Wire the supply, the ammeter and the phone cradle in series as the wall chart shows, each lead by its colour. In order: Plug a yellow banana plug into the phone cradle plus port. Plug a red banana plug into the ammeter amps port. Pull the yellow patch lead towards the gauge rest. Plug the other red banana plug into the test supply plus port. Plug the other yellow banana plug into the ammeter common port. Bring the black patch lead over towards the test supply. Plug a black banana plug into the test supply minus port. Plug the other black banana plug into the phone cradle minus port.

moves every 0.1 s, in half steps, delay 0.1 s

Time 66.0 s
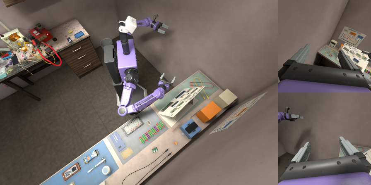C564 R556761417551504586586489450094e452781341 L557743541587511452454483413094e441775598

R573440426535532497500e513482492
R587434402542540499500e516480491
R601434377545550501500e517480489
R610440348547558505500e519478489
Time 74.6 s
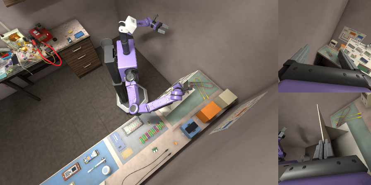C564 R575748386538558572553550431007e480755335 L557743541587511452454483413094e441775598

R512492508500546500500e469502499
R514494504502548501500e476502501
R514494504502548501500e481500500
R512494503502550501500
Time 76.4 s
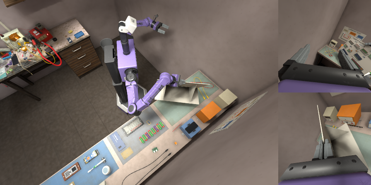C564 R580744390580558518483550415007e478754335 L557743541587511452454483413094e441775598

R500498500 B504500476
R499498497 L501500498 B507500463
B510500451
L502500497 B512499442
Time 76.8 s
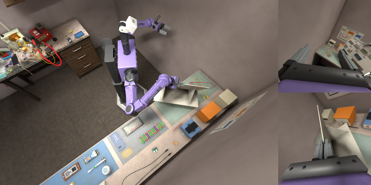C564 R576744382581558513478550416007e472754334 L563743535584511447449483416094e450775599

R499500497 L502500497 B513499434
B515499427
R497498498 B516499422
B516499418
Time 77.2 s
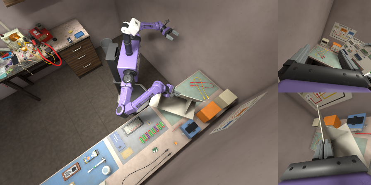C564 R564744360582558499464550421007e452754331 L579743512573511433435483426094e479775596

R498498499503502499500 L501500498 B516499417
B516499418
B515499421
R499498502500500500500 B513499427
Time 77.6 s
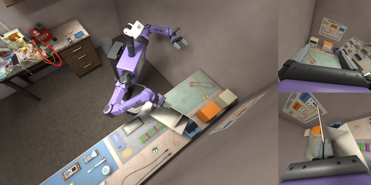C564 R546744338580558482448550431007e428754334 L591743485558511419421483441094e515775585

B512499435
R499498502 B511499444
L498500503 B509499454
R502498501 B506499466
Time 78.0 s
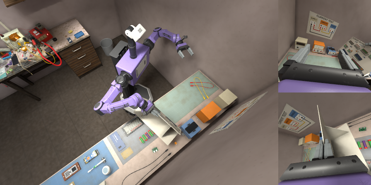C564 R522744320574558465434550444007e409754340 L598743453540511409410483459094e541775570

L499500504 B503499479
R501496506 B501499489
L500498507 B496500485
L499500504 B490500470
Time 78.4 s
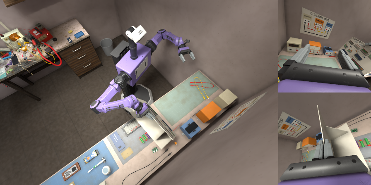C564 R514744315571558461431550448007e402754342 L598743443533511406408484465094e550775564

R497498501 B484500450
L493496500 B481501434
L492496497 B479501425
R496498499 B478501425
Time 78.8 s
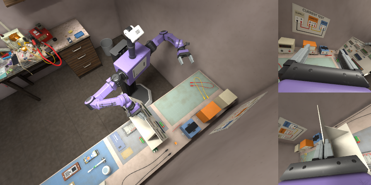C564 R499744314568558455427550454007e386754353 L594744436525511404405483473094e556775558

B480501432
B483501443
B489500459
L504502501 B494500481
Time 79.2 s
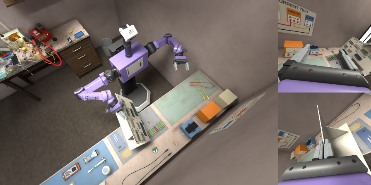C564 R460744317557558442419550470007e361754375 L578743415505511401402483493094e566775545

R506500499 L504502501
R510500499 L508502503
hold
hold
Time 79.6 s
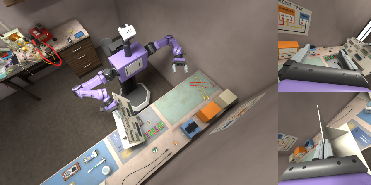C564 R454744317555558440418550473007e357754379 L575744412502511401401483497094e567775542

hold
hold
R500498500
hold
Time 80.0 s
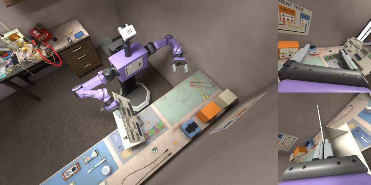C564 R455744318555558440418550473007e357754379 L575743413502511401401484496094e567775542

L500500500
hold
hold
hold
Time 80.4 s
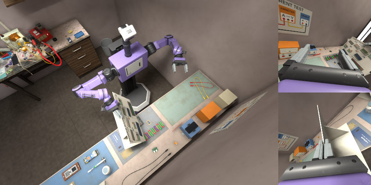C564 R455744318555558440418550473007e357754378 L575743413502511401401484496094e567775542

hold
L502500501499500504500
L502498501499500512500
L506496499498502525500
L509492497495502540500e502484504
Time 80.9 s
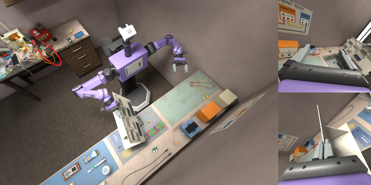C564 R455744318555558440418550473007e357754378 L575743413502511401402480496094e567775542

L515486496493502558500e503478507
L522482495493502577500e505472503
L532474495490502594500e507470500
L543468493488502609500e509466497
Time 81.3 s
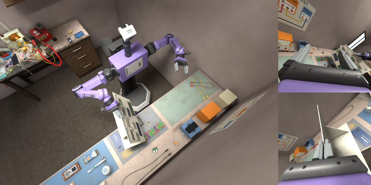C564 R455744318555558440418550473007e357754378 L578741412497507400413450499094e567772543

L556460491483500623500e511462495
L573454491480498635500e513460492
L591452489478496649500e517460489
L612452490473494660500e519458486
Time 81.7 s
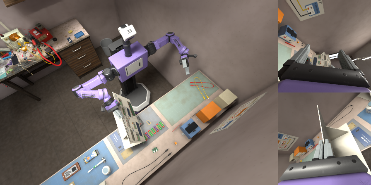C564 R455744318555558440418550473007e357754379 L585736411496497400456410505094e569767542

L632458489470492672500e521460483
L653468491465490680500e524466475
L667486493460486687500e527470467
L679510498455484691500e527476463
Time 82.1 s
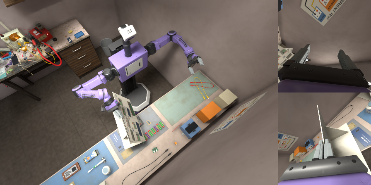C564 R455744318555558440418550473007e357754378 L608728409512481403554419522094e572760539

L682538500450480695500
L680568504446476697500
L669602506444472698500
L650630508442470697500e526494457
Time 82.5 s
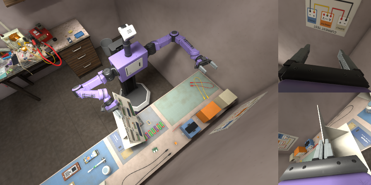C564 R455744318555558440418550473007e357754379 L637734409543485411590516540094e577756533

L626654509442466692500
L597668509443462688500
L568676506446458680500
L540678505448456672500
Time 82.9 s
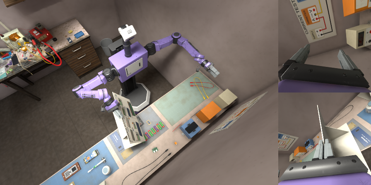C564 R455744318555558440418550473007e358755378 L657758410559515421518593531094e581755526

L512670503453456661500
L492656502458458650500
L477638499464460637500
L467620495469462623500
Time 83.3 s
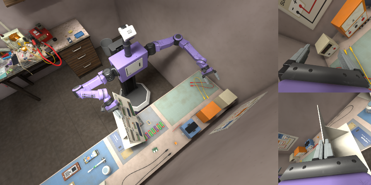C564 R455744318555558440418550473007e358755378 L660785410550546426433574500094e583755520

L463598495472466608500
L463578495478472591500
L469558496482478574500
L475542498487484556500
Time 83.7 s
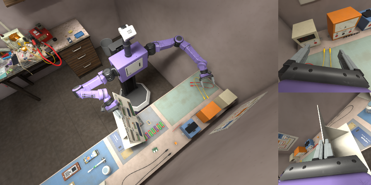C564 R455744317555558440418550473007e358755378 L654801409532559426405522477094e585756516

L482528498490490537500
L488514499495494518500
hold
hold
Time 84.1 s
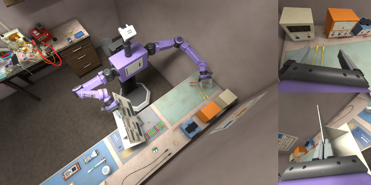C564 R455744318555558440418550473007e358755378 L651806409524561424404500470094e585757514

hold
Le500522500
Re498500499 L502500501e493576503
hold
hold
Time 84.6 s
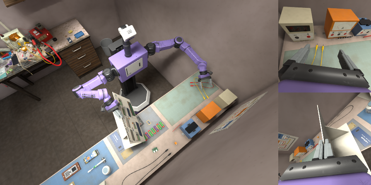C564 R455744318555558440418550473007e358755378 L651805409524561424404500470094e585760514

L508516506500498500460
L505532496500498500460
L504554486500500500460
L505566482500500500469
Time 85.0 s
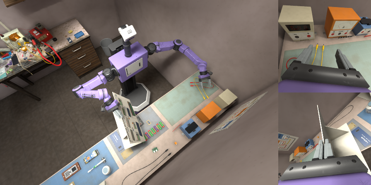C564 R455744318555558440418550473007e358755378 L651808409524561425405500470061e585768514

L505574482
L504574483
L504566486
L504552491
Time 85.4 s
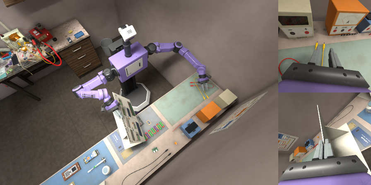C564 R455744318555558440418550473007e358755378 L652819406523561425404500470030e585772510

L503532492
hold
hold
hold
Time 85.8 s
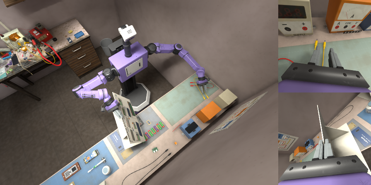C564 R455744317555558440418550473007e358755378 L653825404523561425404500470030e585774507

hold
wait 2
L504510486
L508518469
L513530451
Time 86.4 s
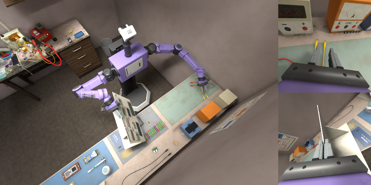C564 R455744318555558440418550473007e358755378 L653826403524561425405500470030e585775507

L514536442
L513542448500498500500
L509540461
L508536474
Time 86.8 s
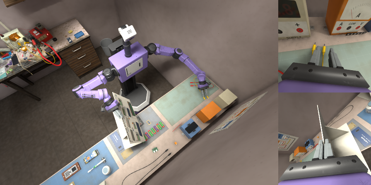C564 R455744317555558440418550473007e358755378 L655831396523561425404500471030e585779496

L505530484
L504520491
hold
L501504498
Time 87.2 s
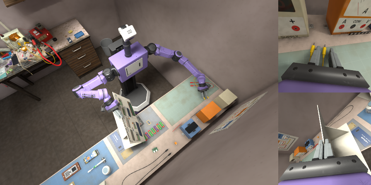C564 R455744318555558440418550473007e358755378 L656836392524561425405500470030e584782489

hold
hold
hold
L500500500500500500470
hold
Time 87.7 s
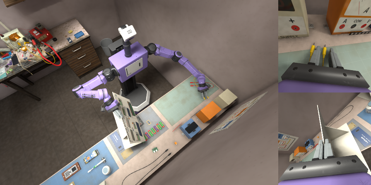C564 R455744318555558440418550473007e358755378 L656837392524561425405500470030e584782489

hold
L499498502
hold
hold
hold
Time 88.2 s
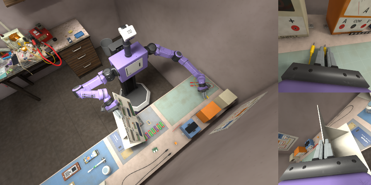C564 R455744318555558440418550473007e358755378 L656837392524561425405500470010e584782489

hold
hold
L500478500
L499456502
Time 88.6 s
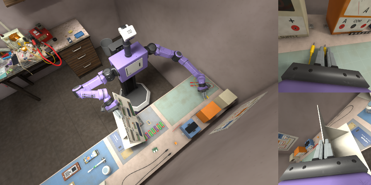C564 R455744318555558440418550473007e358755378 L656837392524561425405500470010e584782489

L493432507
L479422517
L452430540500498500500
L424444560500496500500
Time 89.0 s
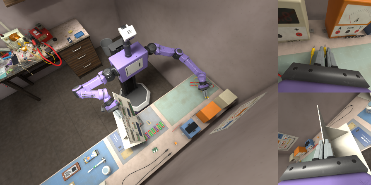C564 R455744317555558440418550473007e358755378 L655827393525561425405500469010e585778494

L402460576
L388468579499496502500
L379476574499496502500
L371480561499494502500
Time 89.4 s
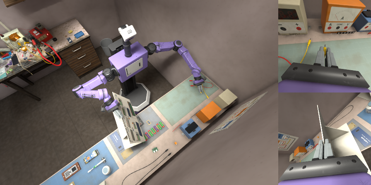C564 R455744318555558440418550473007e358755378 L640820404527561426406501466010e584769514

L366486543499494502500
L361492525499492502500
L359498507499492502500
L359502493500492500500
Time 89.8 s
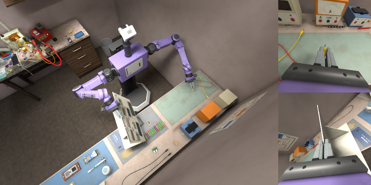C564 R455744318555558440418550473007e358755378 L619818411530561427407500463010e579762528

L358504483500492500500
L361506475500490500500
L365506466499490502500
L368504456500490500500e521548442
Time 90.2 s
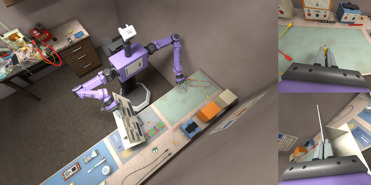C564 R455744318555558440418550473007e358755378 L597819409533561428409500458010e579762530

L376504442500490500500e525564418
L382502429500490500500e523578396
L393502412499490502500e517586372
L403500400500490500500
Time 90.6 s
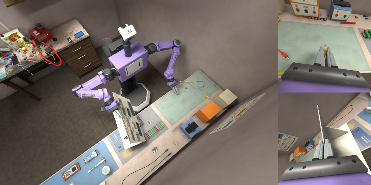C564 R455744318555558440418550473007e357754379 L579819401537561430411500454010e583770518

L421500388500490500500
L441498379500488500500
L471496373500490500500
L504492371500490500500
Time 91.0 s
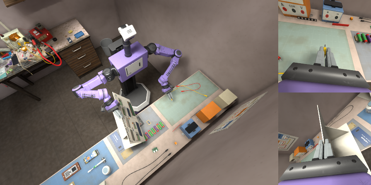C564 R455744318555558440418550473007e357754378 L565819381541561433415500448010e584782495

L543492377498490499500e474516399
L572490387498492499500
L593492399497492501500
L603494405500494500500
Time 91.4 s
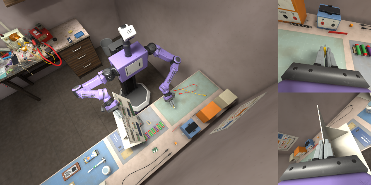C564 R455744317555558440418550473007e357754378 L571818361545561435417500444010e580785476

L598504414500494500500
L588518421500496500500
L570530434
L556540444e468518457
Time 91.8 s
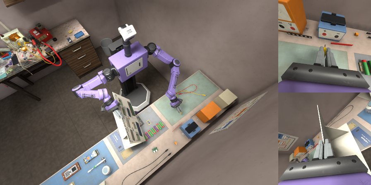C564 R455744317555558440418550473007e357754379 L585820347547562437419500441010e576784466

L543542454
L533540464
L523526477
L514514490
